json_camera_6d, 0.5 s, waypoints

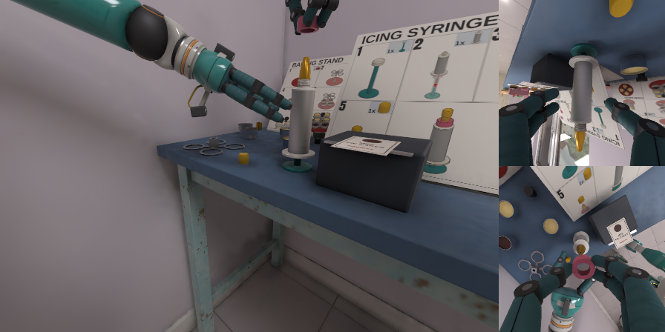R 90 -229 312, 0 94 33, 32 31 -89, 24, tips 0 -20 145, 12 22 147, -12 21 147. L 46 -104 358, 88 45 16, -1 -33 94, 68, tips 0 43 146, 12 -42 146, -12 -42 147. Base. Camera 135, 0 -94 -33
{"right": {"position": [0.090, -0.229, 0.312], "rotation": [0.947, -0.102, 0.303, 0.320, 0.314, -0.894], "gripper": 0.024, "thumb": [0.000, -0.020, 0.145], "index": [0.012, 0.022, 0.147], "middle": [-0.012, 0.021, 0.147]}, "left": {"position": [0.046, -0.104, 0.358], "rotation": [-0.480, 0.829, 0.287, -0.006, -0.330, 0.944], "gripper": 0.068, "thumb": [0.000, 0.043, 0.146], "index": [0.012, -0.042, 0.146], "middle": [-0.012, -0.042, 0.147]}, "base": [0.000, 0.000, 0.000]}

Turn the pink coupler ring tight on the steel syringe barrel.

{"right": {"position": [0.091, -0.221, 0.317], "rotation": [0.946, -0.104, 0.306, 0.323, 0.315, -0.893], "gripper": 0.009, "thumb": [0.000, -0.003, 0.139], "index": [0.012, 0.007, 0.142], "middle": [-0.012, 0.007, 0.142]}, "left": {"position": [0.054, -0.100, 0.360], "rotation": [-0.476, 0.831, 0.288, -0.007, -0.331, 0.944], "gripper": 0.059, "thumb": [0.000, 0.038, 0.146], "index": [0.012, -0.037, 0.146], "middle": [-0.012, -0.037, 0.147]}, "base": [0.000, 0.000, 0.000]}
